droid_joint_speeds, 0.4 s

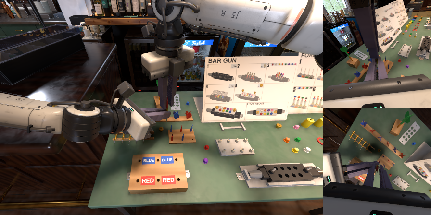R joints 107 11 -91 79 -74 95 -144, 473 -9 1064, 0 0 -100, 54 -84 0, 16. L joints 103 44 -115 132 22 -38 81, 467 -5 1022, 59 -63 -50, -73 -68 0, 7. Torso joints 378. Base. Camera 152 2 1351, 72 1 -69, 2 -100 0

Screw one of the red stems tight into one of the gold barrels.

[-0.02, 0.01, 0.03, 0.00, -0.02, 0.02, -0.31, 1.00, 0.00, 0.00, 0.00, 0.00, 0.00, 0.00, 0.00, 1.00, 0.000, 0.000, 0.000, 0.000]
